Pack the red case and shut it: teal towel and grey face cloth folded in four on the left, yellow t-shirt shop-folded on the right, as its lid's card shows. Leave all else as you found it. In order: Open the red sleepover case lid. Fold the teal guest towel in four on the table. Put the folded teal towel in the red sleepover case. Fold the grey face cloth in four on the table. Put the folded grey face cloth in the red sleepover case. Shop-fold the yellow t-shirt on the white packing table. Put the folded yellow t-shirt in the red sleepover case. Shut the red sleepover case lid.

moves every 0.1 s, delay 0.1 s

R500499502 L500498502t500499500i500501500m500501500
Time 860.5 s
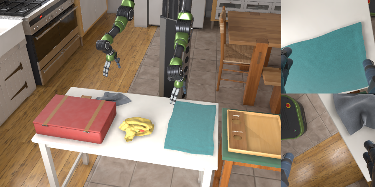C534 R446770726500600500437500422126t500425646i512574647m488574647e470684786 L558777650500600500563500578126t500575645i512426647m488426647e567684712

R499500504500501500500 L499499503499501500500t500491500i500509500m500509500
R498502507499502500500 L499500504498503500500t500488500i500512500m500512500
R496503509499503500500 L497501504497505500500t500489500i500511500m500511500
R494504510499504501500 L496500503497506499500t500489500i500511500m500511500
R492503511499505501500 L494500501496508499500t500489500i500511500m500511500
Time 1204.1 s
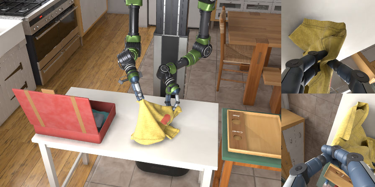C534 R497727576531586459486547587000t500503642i512496644m488508646e486714697 L546774616500584445574463444000t500504646i512491647m488491648e600720708

R501498501500500500500 L525475493501508493500
L525475493501508493500
L525475493501508493500
L525475492502508493500
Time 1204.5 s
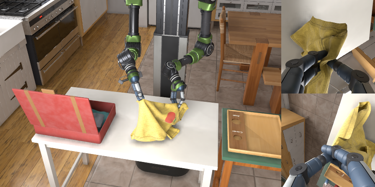C534 R498727576531586459486547587000t500503642i512496644m488508646e486714697 L554767613502585447566459437000t500504646i512491647m488491648e604720712

R501499501 L524475492502508493500
R501498502 L523474492502508493500
L523473492501508492500
R501498502 L522473492501508492500
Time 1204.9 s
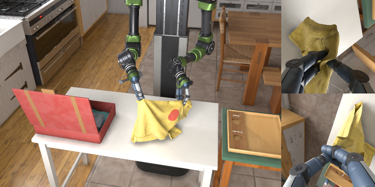C534 R498726576531586459486547587000t500503642i512496644m488508646e486714697 L561759611503586449558457431000t500504646i512491647m488491648e606719716

L521472491502509492500
R501499501 L520472491502509492500
R501498501 L519471489502509492500
L518472487502509492500
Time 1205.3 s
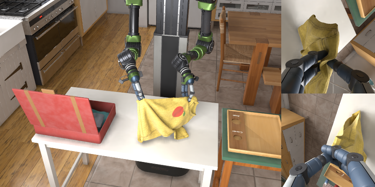C534 R498726576531586459486547587000t500503642i512496644m488508646e486714697 L568751608506587451547454425000t500504646i512491647m488491648e606719718

R501498501 L516472485502509492500
R501498501 L515472484502508493500
L514472482502508493500
R501498501 L513472481502508493500
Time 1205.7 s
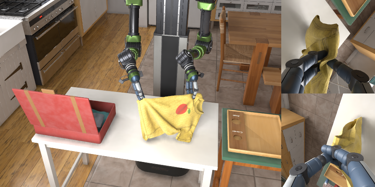C534 R498726576531586459486547587000t500503642i512496644m488508646e486714697 L572743603508588452537453420000t500504646i512491647m488491648e604719718

L512472480502508493500
R502498501 L510472480501508493500
L509473479501508493500
L508474479501508493500
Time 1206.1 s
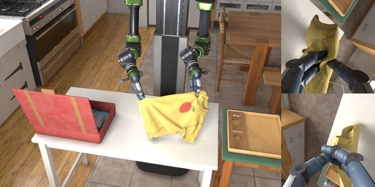C534 R499726576531586459486547587000t500503642i512496644m488508646e486714696 L576735597511588454526452416000t500504646i512491647m488491648e600720714

L508476481502507494500
R501499502 L506479483502506494500
L505483487501505496500
L503487491501504497500
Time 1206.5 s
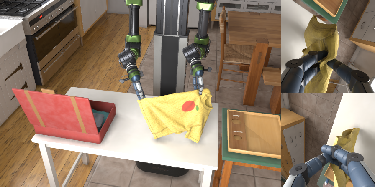C534 R499725576531586459486547587000t500503642i512496644m488508646e486714696 L578728591513588454517453414000t500504646i512491647m488491648e597720707

L502491495
hold
hold
R500499501
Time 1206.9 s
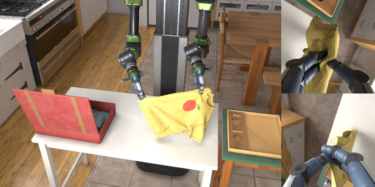C534 R499725576531586459486547587000t500503642i512496644m488508646e486714697 L579726589514588455514453413000t500504646i512491647m488491648e596720704

hold
hold
hold
hold
